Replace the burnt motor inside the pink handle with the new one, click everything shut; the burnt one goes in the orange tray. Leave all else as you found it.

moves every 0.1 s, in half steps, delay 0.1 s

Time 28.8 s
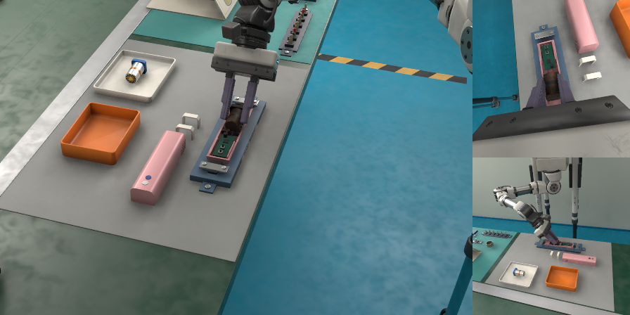C540 R504696505484576437403500525024e586655595

hold
hold
R498482500
R492466498500502500500
R468460496500506500500
R438462491500510500500
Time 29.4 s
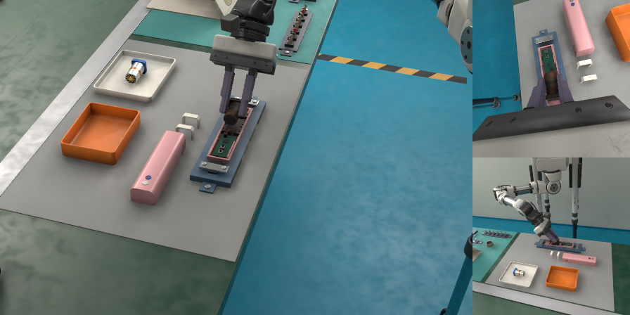C540 R502691505483576437403500526023e585653595

R412470489500512500500
R398480487500512500500
R390486487500514502500
R388492487500514502500
R390496487500514502500
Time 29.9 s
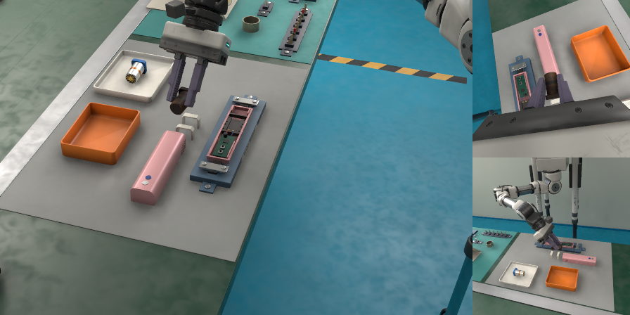C540 R477685502477576440407500536023e568648587

R390500487500514502500
R390504487500514502500
R396508487500514502500
R420518491500512502500
R448524495500508502500
